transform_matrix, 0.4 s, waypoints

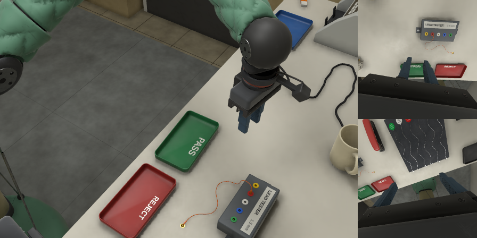R 641 3 300, 0 0 -100, 0 -100 0, 110. L 640 537 192, -1 0 -100, -4 -100 0, 30. Camera 906 37 820, -45 48 -75, 73 68 0
right matrix: 1.000 0.000 -0.002 0.641 0.000 -1.000 -0.003 0.003 -0.002 0.003 -1.000 0.300; gripper: 0.110
left matrix: 0.999 -0.037 -0.009 0.640 -0.037 -0.999 0.002 0.537 -0.009 -0.002 -1.000 0.192; gripper: 0.030

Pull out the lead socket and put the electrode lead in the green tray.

right matrix: 1.000 0.000 -0.002 0.641 0.000 -1.000 -0.001 0.003 -0.002 0.001 -1.000 0.300
left matrix: 0.997 -0.075 -0.002 0.704 -0.075 -0.997 0.005 0.486 -0.002 -0.005 -1.000 0.102
